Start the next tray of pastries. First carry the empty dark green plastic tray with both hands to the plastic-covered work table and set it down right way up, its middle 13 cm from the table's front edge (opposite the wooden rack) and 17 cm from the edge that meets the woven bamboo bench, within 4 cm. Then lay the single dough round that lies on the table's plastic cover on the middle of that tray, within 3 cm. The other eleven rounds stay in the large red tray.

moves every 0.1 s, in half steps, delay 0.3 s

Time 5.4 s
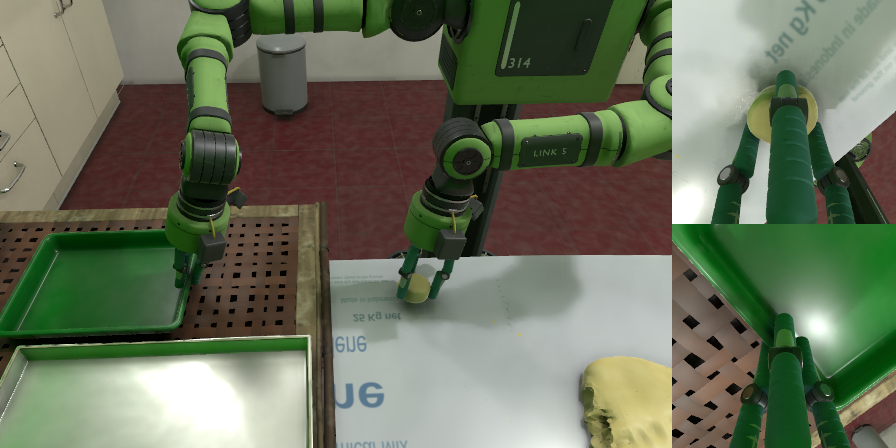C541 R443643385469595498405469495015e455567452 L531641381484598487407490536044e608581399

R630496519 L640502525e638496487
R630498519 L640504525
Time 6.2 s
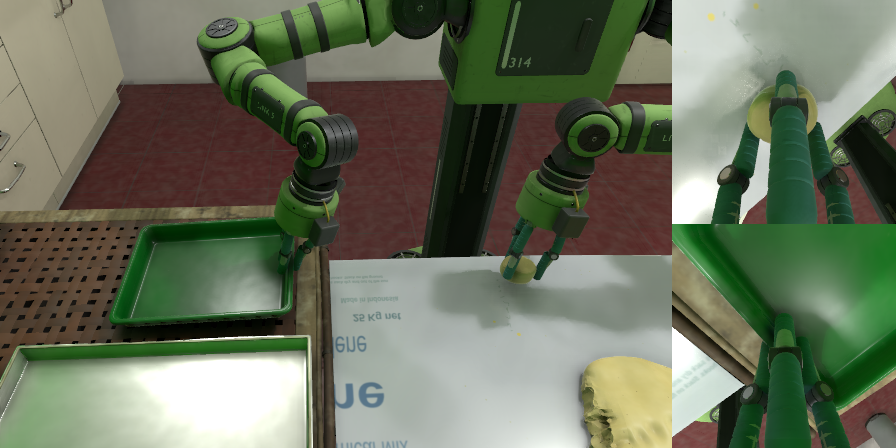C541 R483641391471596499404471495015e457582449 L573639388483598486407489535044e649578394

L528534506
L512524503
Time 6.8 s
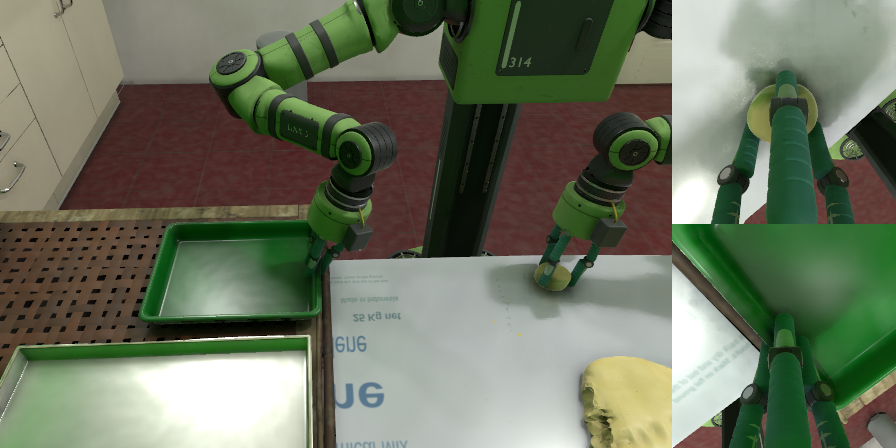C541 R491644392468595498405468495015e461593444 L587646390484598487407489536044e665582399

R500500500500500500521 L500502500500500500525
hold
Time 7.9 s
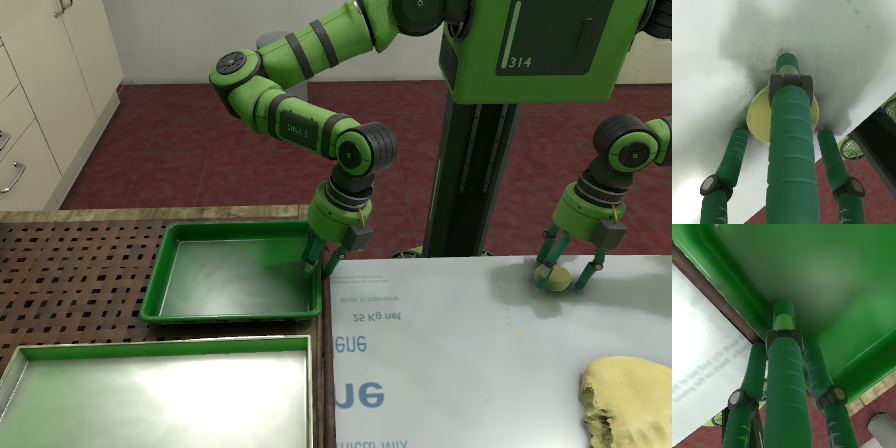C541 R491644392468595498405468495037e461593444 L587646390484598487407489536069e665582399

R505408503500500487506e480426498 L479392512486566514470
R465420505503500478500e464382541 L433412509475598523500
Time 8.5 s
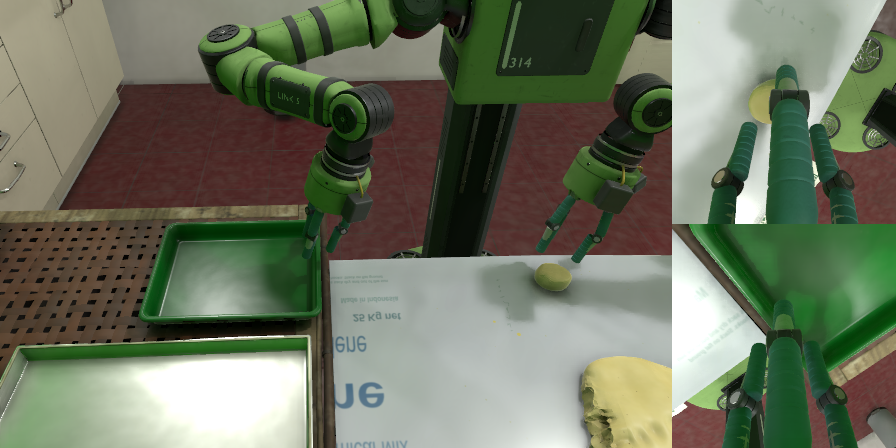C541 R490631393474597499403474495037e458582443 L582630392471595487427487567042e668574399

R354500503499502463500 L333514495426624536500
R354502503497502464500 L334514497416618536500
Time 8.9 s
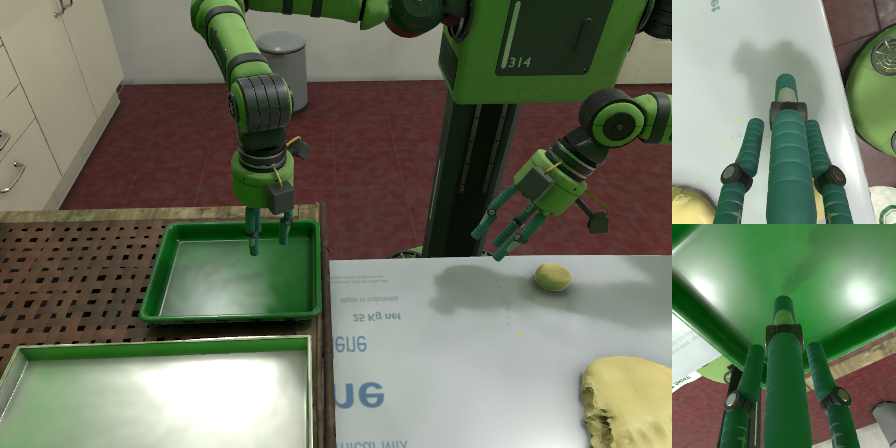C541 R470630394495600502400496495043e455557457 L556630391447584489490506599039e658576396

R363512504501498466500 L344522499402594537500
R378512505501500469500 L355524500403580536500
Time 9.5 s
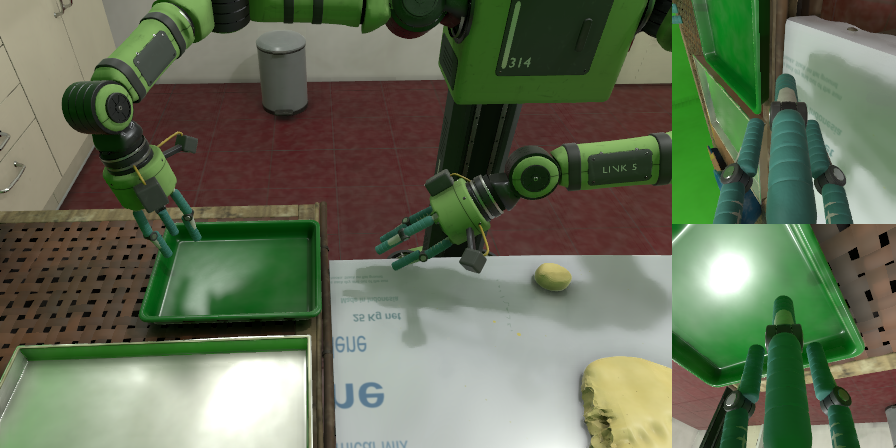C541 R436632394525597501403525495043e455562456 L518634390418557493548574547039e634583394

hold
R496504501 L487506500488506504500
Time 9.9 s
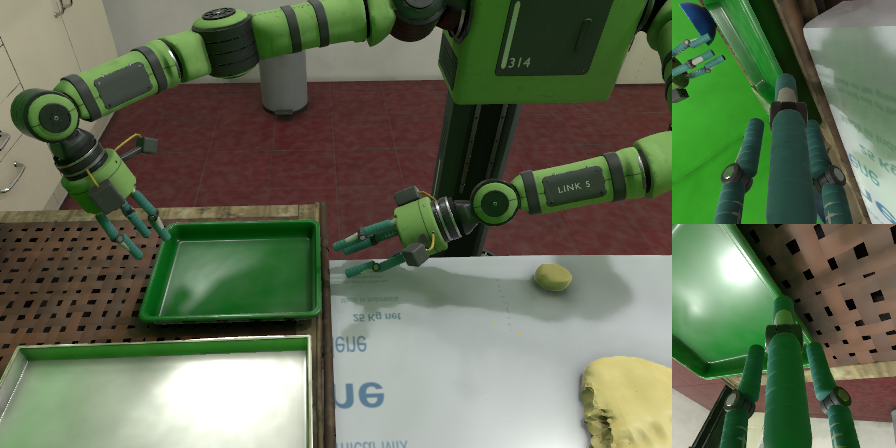C541 R426633395534594501406534496043e457576444 L504638391410544496544590505039e621587397

hold
R500514497 L490508497
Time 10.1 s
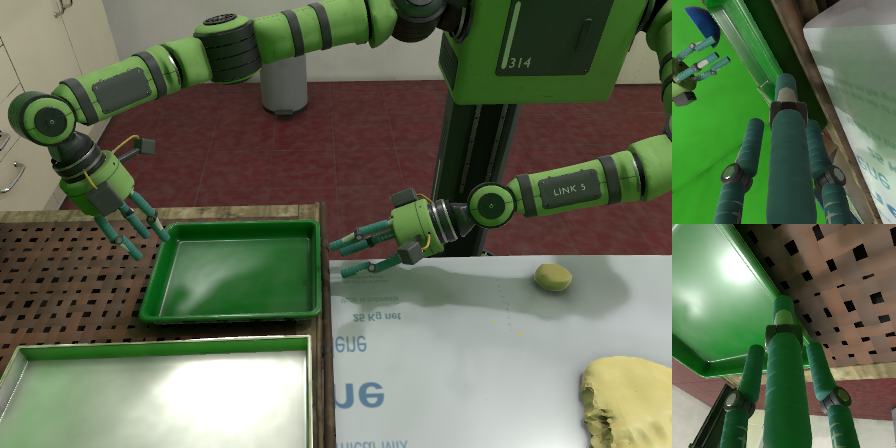C541 R426634395535594501406535496043e458577441 L503638391410543496543590502039e620589397

R503528498 L482516497
R506546498 L466526496
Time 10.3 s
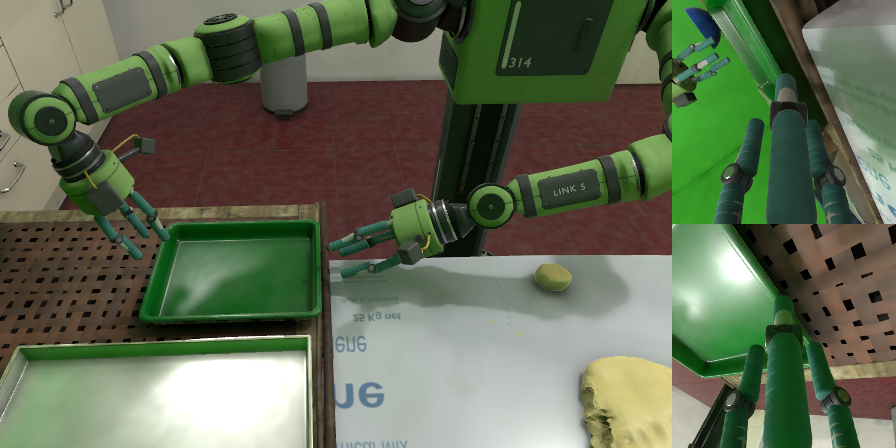C541 R426634396534594501406534496043e458577441 L503638391410543496543590501039e620589397

R510558500 L456530496
R512554498500498500500 L459528497500498500500
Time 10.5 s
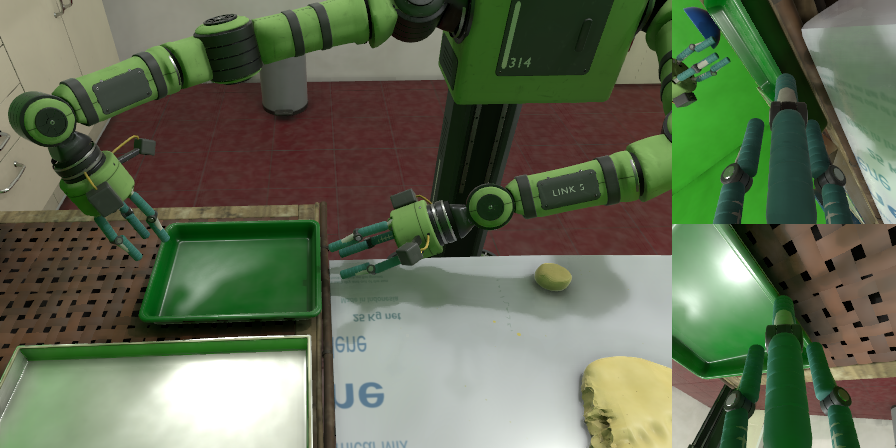C541 R426634395534594501406534496043e458577441 L503638390410543496543590502039e620589397

R513542500500498500490 L468520498
R508524501 L480512498
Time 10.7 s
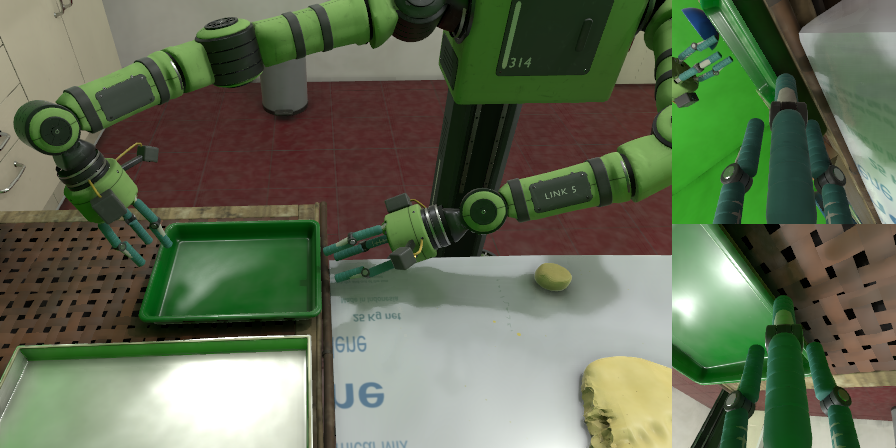C541 R426638395534594502406534496043e458578441 L500641390410543496543590502039e617589398

R506514501 L489506499
hold
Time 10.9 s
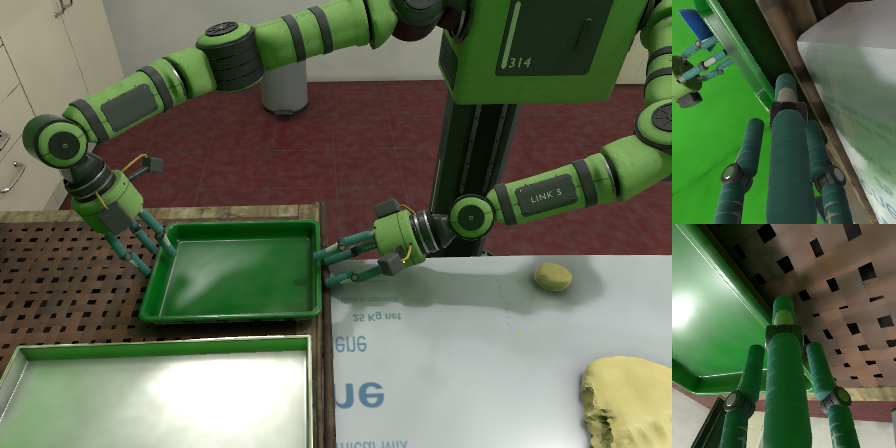C541 R427643395534594502406534495043e459580441 L497643390410543496543590502039e612590400

hold
hold
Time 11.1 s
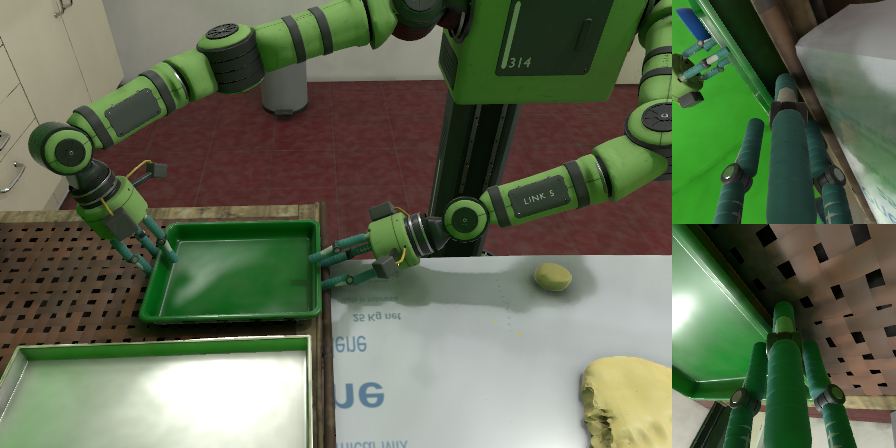C541 R428645395534594502406534495033e459581442 L495644390410542495542591502039e610591401

R499500498500500500467 L497502500500500500489
hold
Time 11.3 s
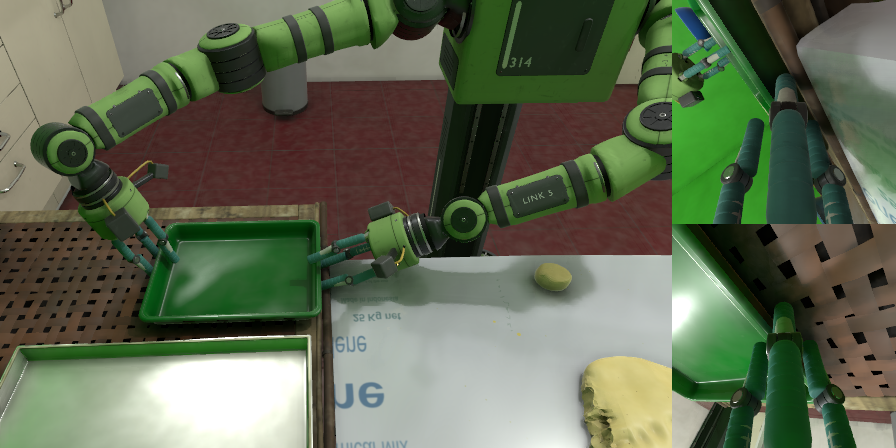C541 R428645395534594502406534495033e459581442 L495644390410543495542591502039e609591401

hold
L500500500
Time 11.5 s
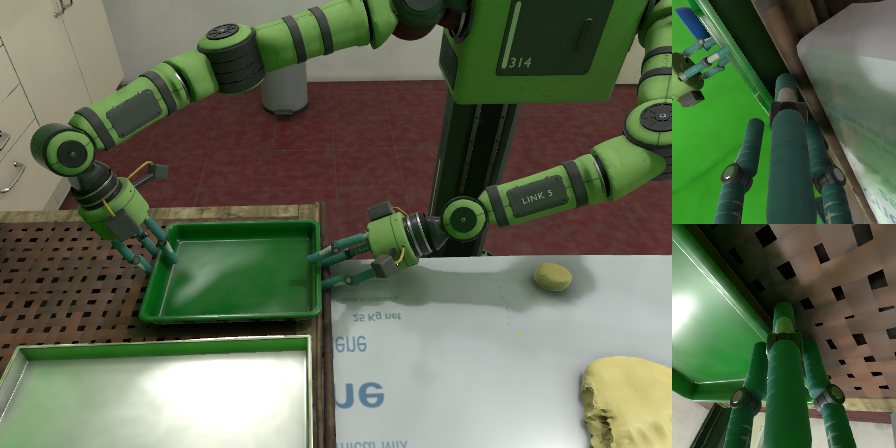C541 R428645395534594502406534495033e459581442 L495644390410543495542591502039e609591401

hold
L500500500501500502472
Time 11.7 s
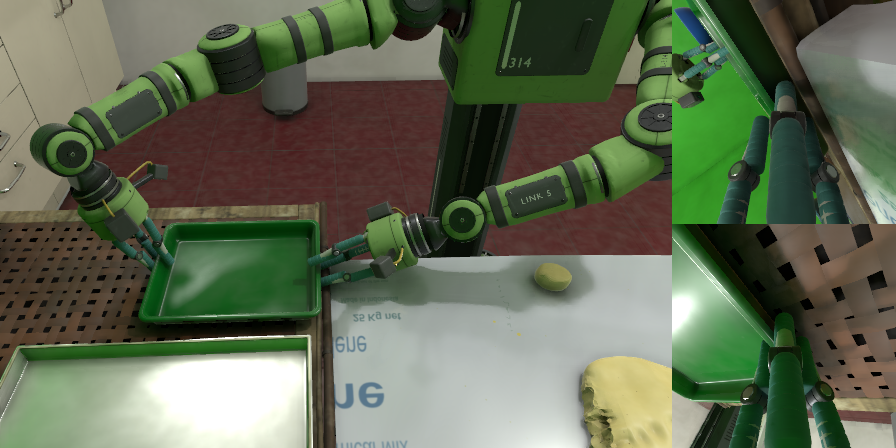C541 R428645395534594502406534495016e459581442 L494644390410543495543590502028e609591401

hold
hold
hold
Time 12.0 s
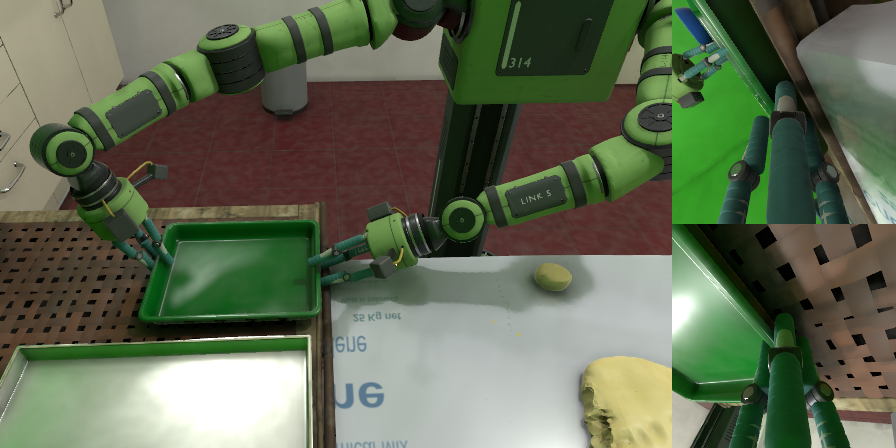C541 R428645395534594502406534495015e459581442 L495644390410543495543590502028e609591401

hold
hold
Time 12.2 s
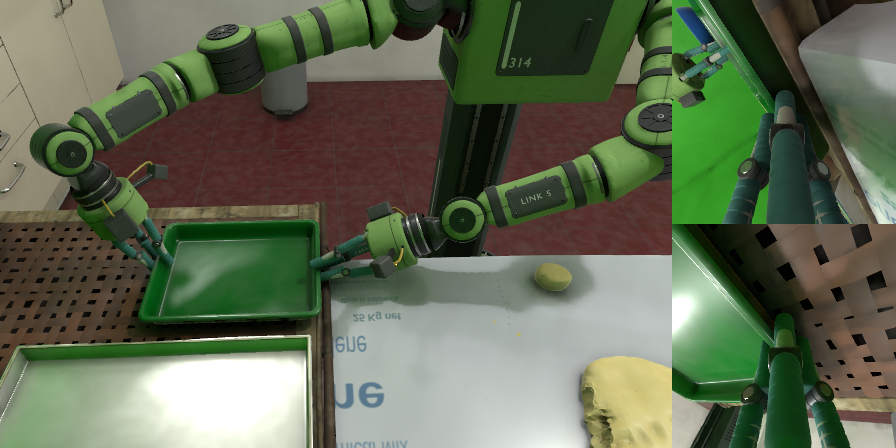C541 R428645395534594502406534495015e459581442 L494644390409542495542591502013e609591402

R501484502 L502486499
R504464499 L506466498
R522436495 L523436494
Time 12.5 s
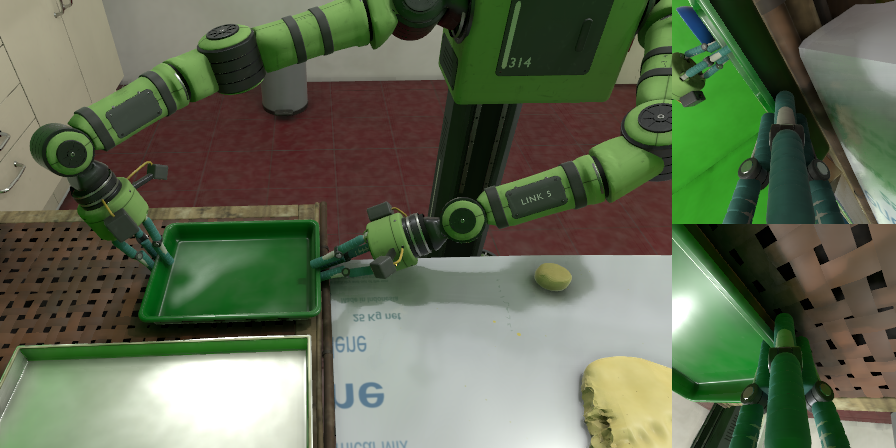C541 R428645395534594502406534495015e459581442 L494644390409542495542591502013e609591402

R544418488 L547418488
R579424481 L581426479500502500500
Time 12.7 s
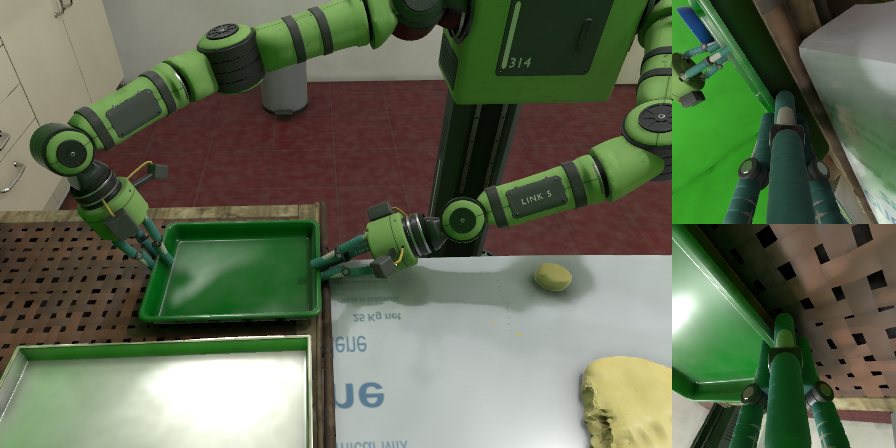C541 R428645395534594502406534495015e459581442 L494643390409542495542591502013e609591401

R607444474 L610446471
R629470469 L629472466
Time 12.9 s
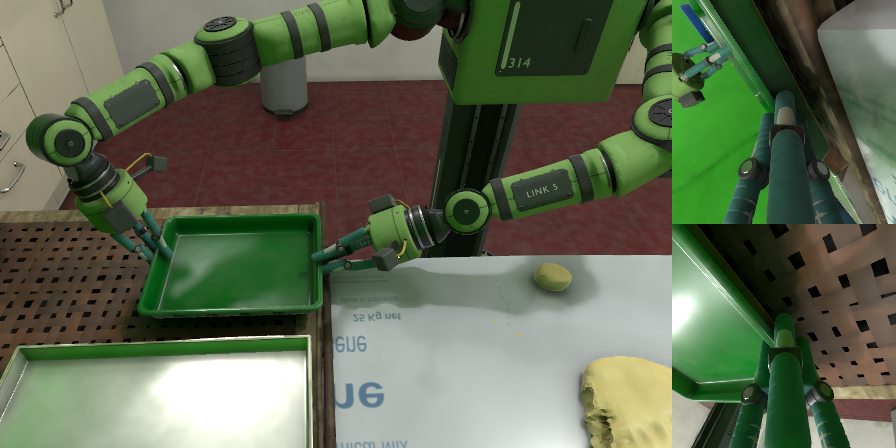C541 R429640394534594502406534495015e458579444 L496638389410542495542591502013e611589400

R639488469 L639488463
R640496468 L641496462
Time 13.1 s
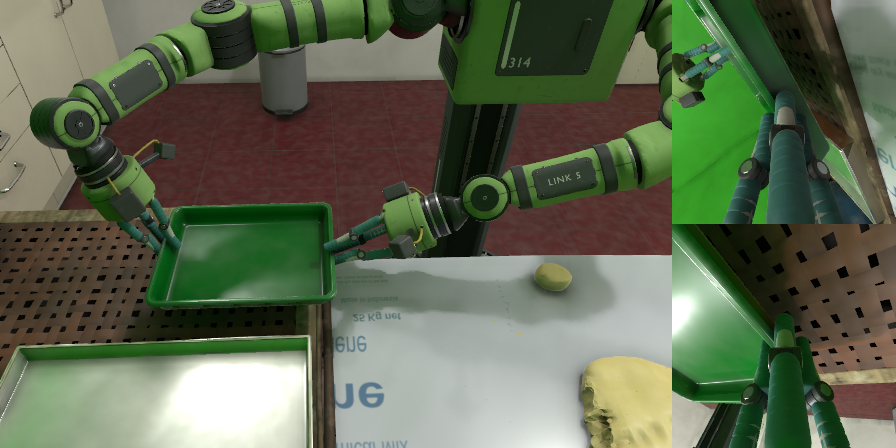C541 R436633393534594502406534495015e456574448 L502632388410542495542591502013e617584397

R640498468 L641498462
R640498468500500497500 L639498463
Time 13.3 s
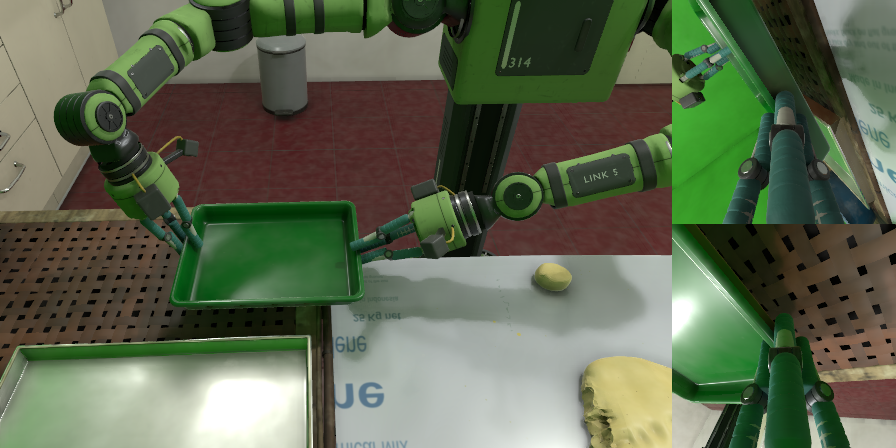C541 R446631390533594502406533495015e455568452 L512630385409542496542591502013e626580394

R639498466 L639500463
R641498465 L639500463
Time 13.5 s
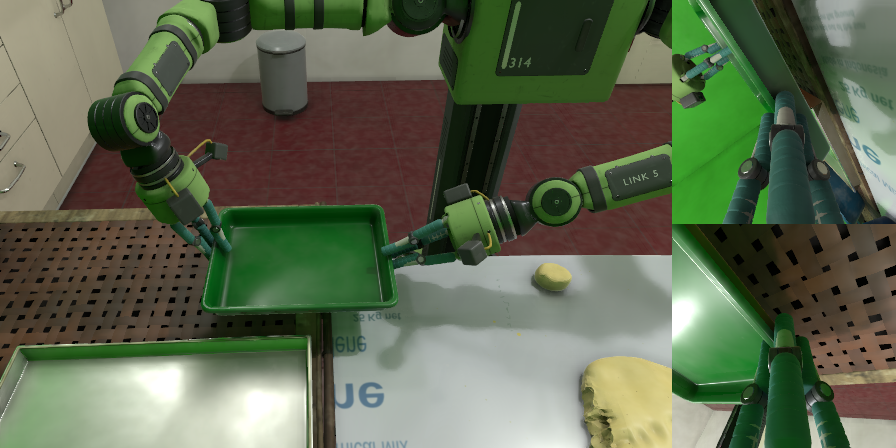C541 R457631388533594502406533495015e455565453 L524629382409542496542591502013e636578393

R641498465 L641500462
R641500465e515568452 L641502462e584448528
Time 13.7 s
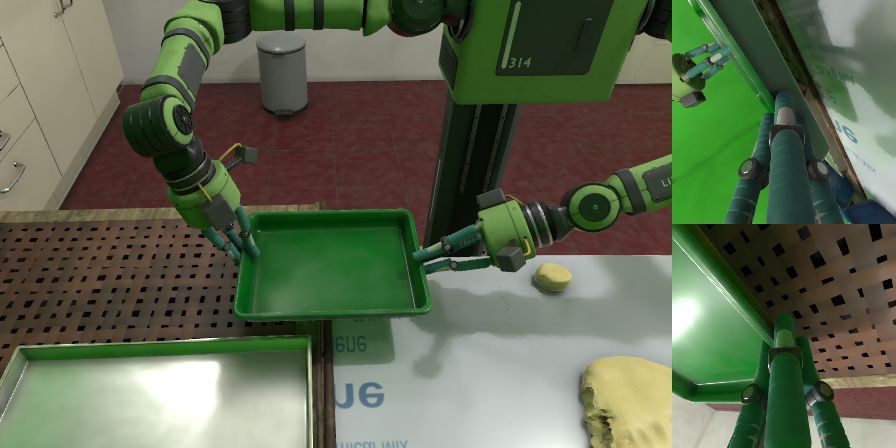C541 R468631385533594502406533496015e455566453 L535629380409542496542591502013e645574393

R638504465 L637508463
R623524469 L622530467
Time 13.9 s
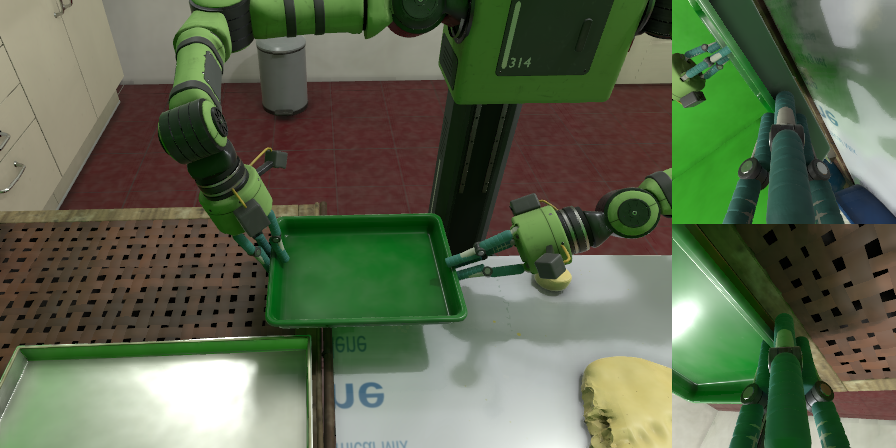C541 R479631382533594502406534496015e455569451 L546629377409542496542591502012e654571394

R603548472 L603552472
R569566481 L569570481
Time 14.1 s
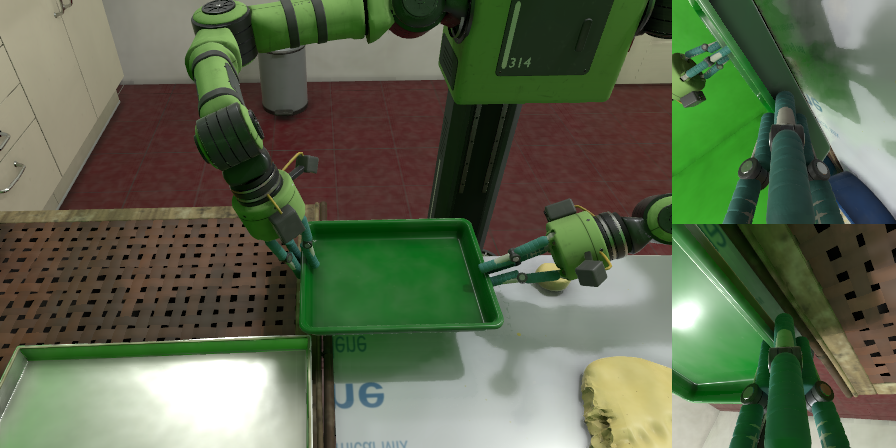C541 R491631380534594502406534496015e456574448 L557629374409542497542591502012e661567396

R541572488 L540574489
R518562496 L516564495
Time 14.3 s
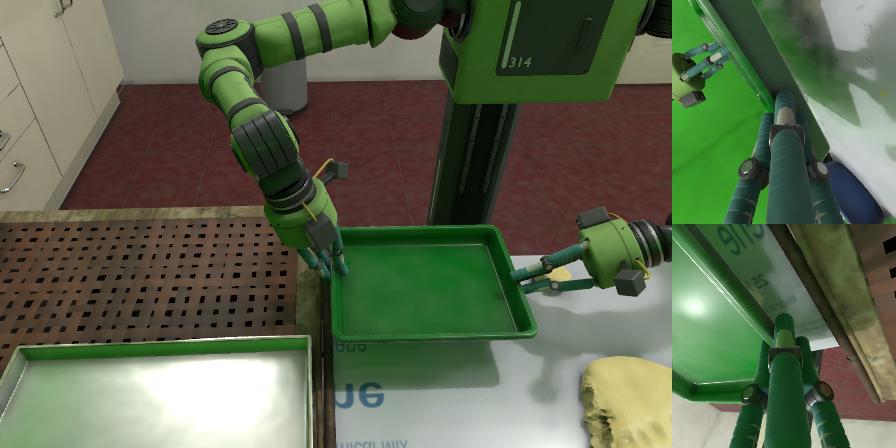C541 R500632377533594502406534496015e458580443 L567631371409542497542591502012e666564398

R507548499 L506548498
hold
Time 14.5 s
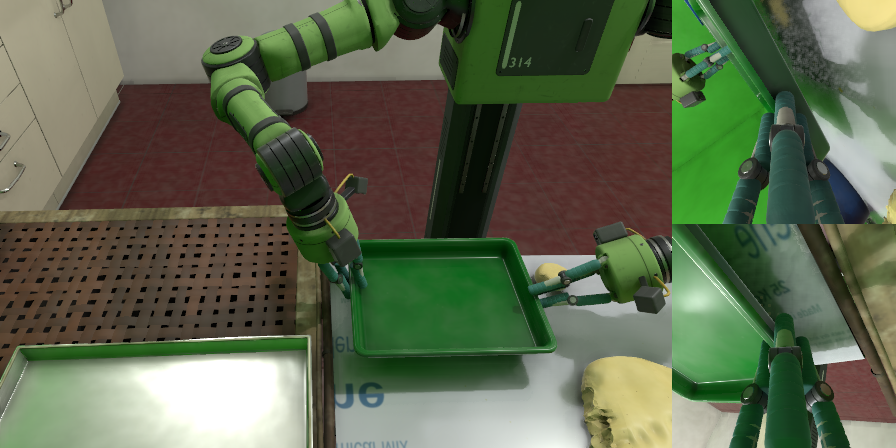C541 R506638376534594502406534496015e460585440 L573636370409541497541591502012e669566399

hold
R502504499
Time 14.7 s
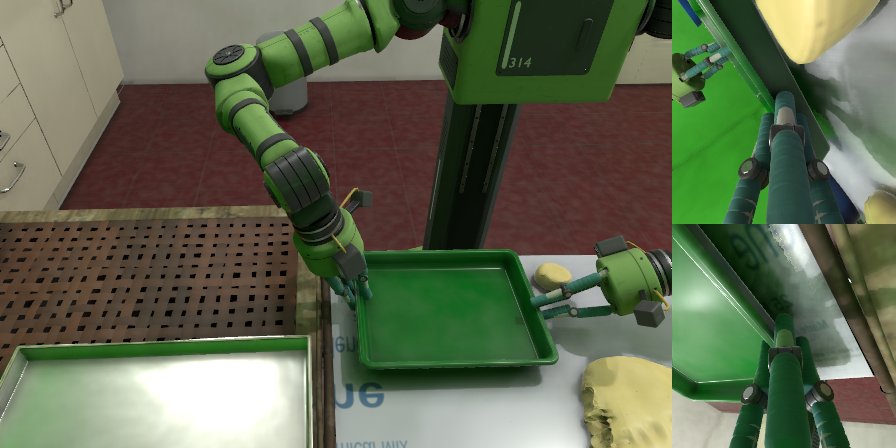C541 R507643375534594502406534496015e461588439 L574642369409541497541591502012e669570400

L500506500
hold
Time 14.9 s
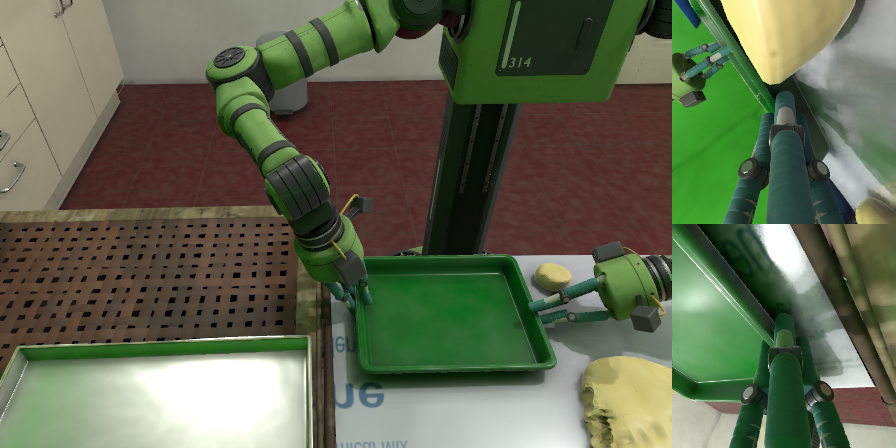C541 R508645375534594502406534496015e462589439 L574643370409541496541591502012e669573400

hold
L500500500500500500500
hold
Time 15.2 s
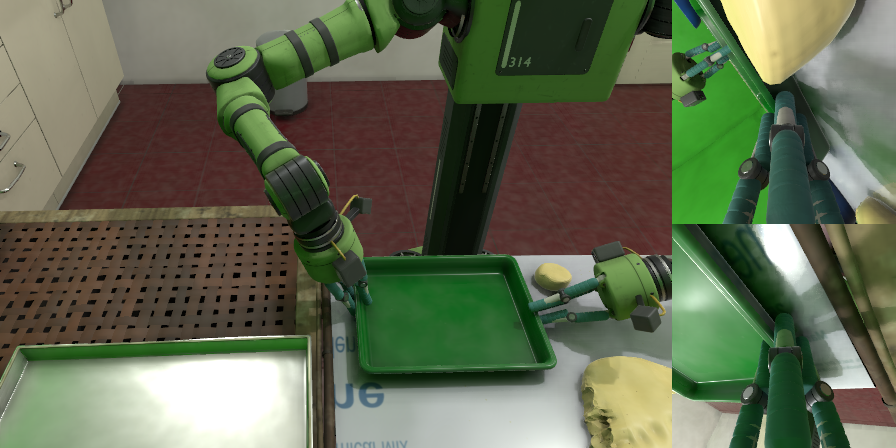C541 R508645375534594502406534496015e462589439 L574643370409541496541591502012e669573400

hold
R500502500
R500502500500500500527 L499500498500500500518
hold
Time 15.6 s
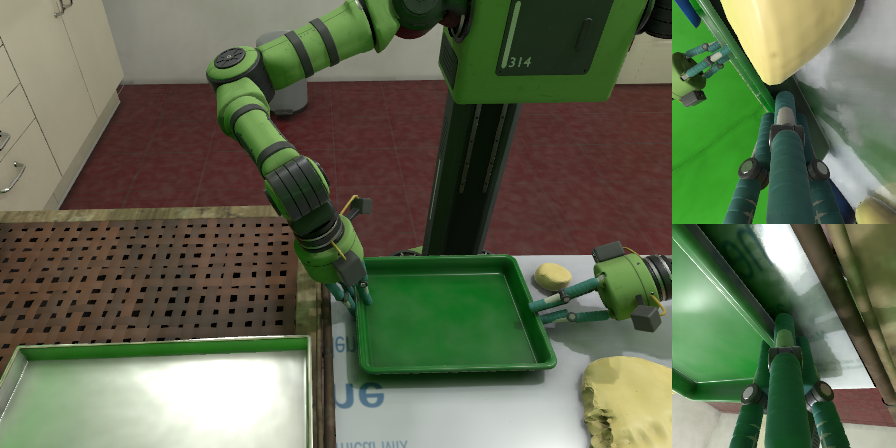C541 R508645375534594502406534496015e462589439 L574643370409541496541591502012e669573400

hold
hold
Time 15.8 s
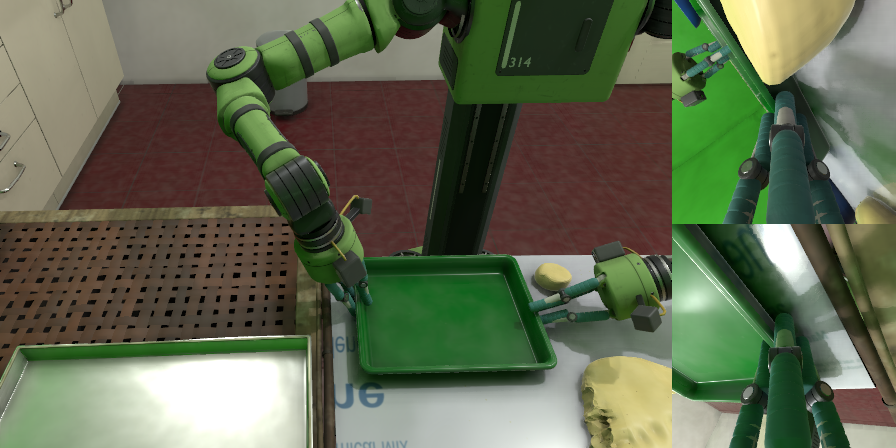C541 R508645375534594502406534496015e462589439 L574643370409541496541591502013e669573400

hold
hold
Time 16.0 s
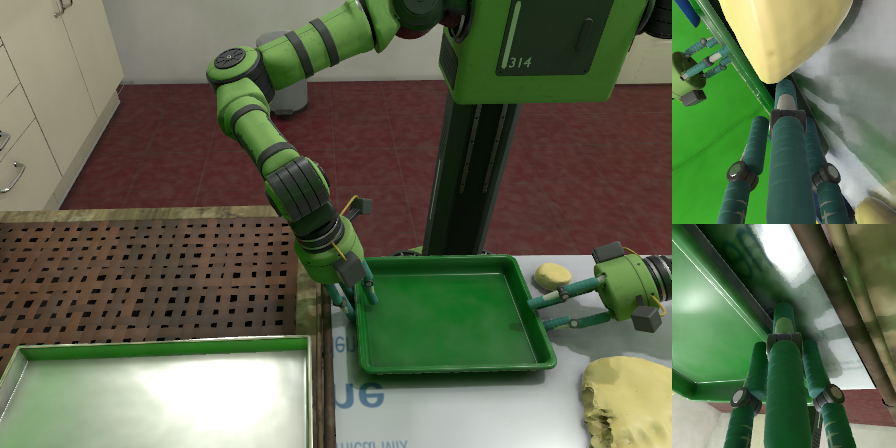C541 R508646375534594502406534496041e462589439 L574643369409541496541591502030e669573400

hold
hold
R494482499 L517492502500500497500
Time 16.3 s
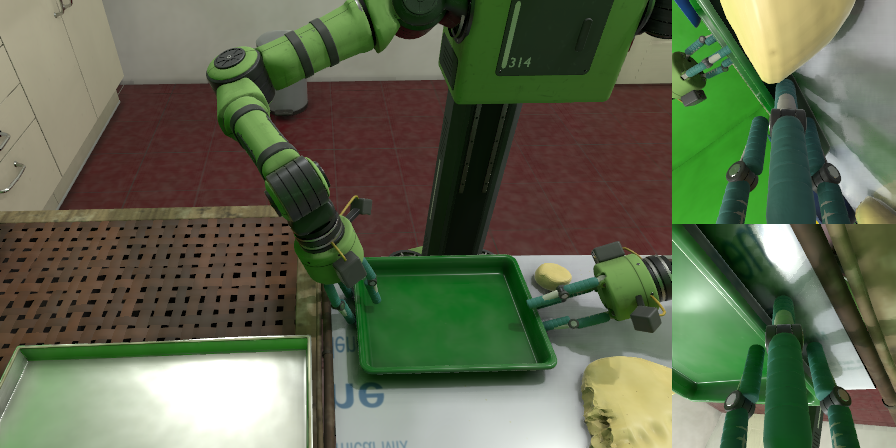C541 R508646375534594502406534496042e462589439 L574643369409541496541591502030e669573400

R486462501 L532482505501498494500
R468426502 L545462518509494475500
R455404505500500500519 L545448534516488456500
R452414507 L534452537517486448500
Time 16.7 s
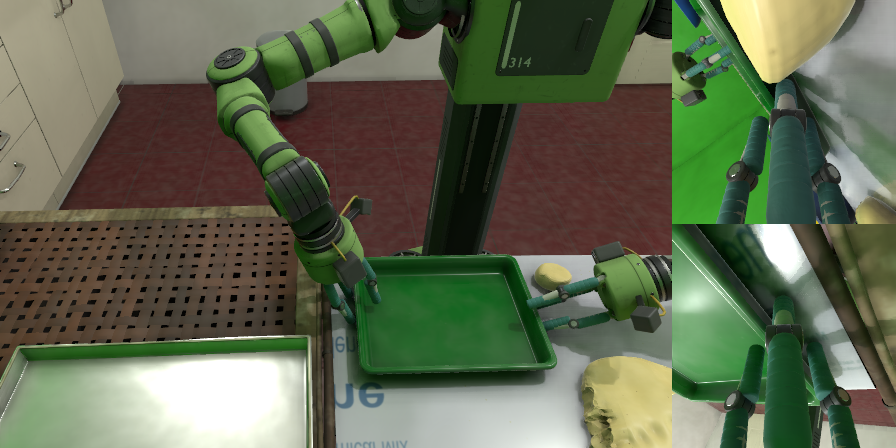C541 R508645375534594502406534496042e462589439 L574643369409541496541591502030e669573400

R456442509 L522468531514486453500
R463472511 L515484522510488461500e450400504
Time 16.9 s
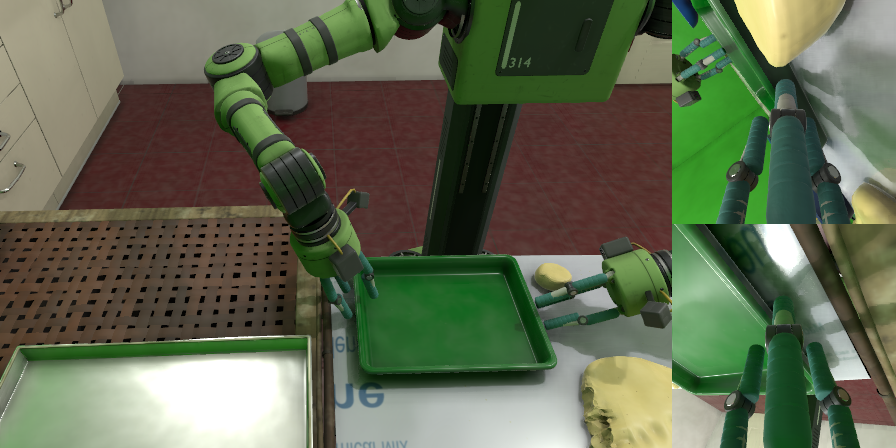C541 R506641375534594502406534496042e461587440 L578641370411545496544590503030e672569401

R469482509 L511490517509490467500e450422504
R470486511 L508490517511490468500e454432506
